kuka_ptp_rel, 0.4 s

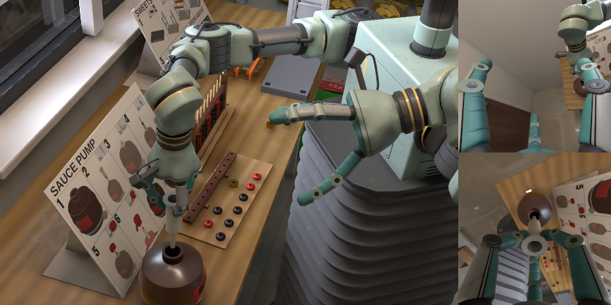R joints 92 0 -77 69 -139 129 -71, 534 60 280, 0 0 -100, 7 -100 0, 23, tips 0 -19 145, 17 10 145, -17 10 146. L joints 105 69 -45 143 -132 105 -67, 414 255 556, 90 -25 -37, -29 -95 -7, 142, tips 0 82 147, 71 -41 147, -71 -41 147. Torso joints 395. Base. Camera 727 861 1079, -27 -73 -63, -95 30 6

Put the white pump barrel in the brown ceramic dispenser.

R: PTP_REL {A1 -1.33, A2 -1.14, A3 -1.47, A4 -2.15, A5 0.03, A6 -0.73, A7 -0.61}
R: GRIP(7.9)
R: SET_thumb({thumb_x 0.0, thumb_y -1.8, thumb_z 2.1})
R: SET_index({index_x -1.4, index_y 1.5, index_z 0.4})
R: SET_middle({middle_x 1.2, middle_y 1.2, middle_z -0.8})
L: PTP_REL {A1 -0.07, A2 0.06, A3 0.02, A4 -0.03, A5 0.03, A6 -0.08, A7 -0.03}
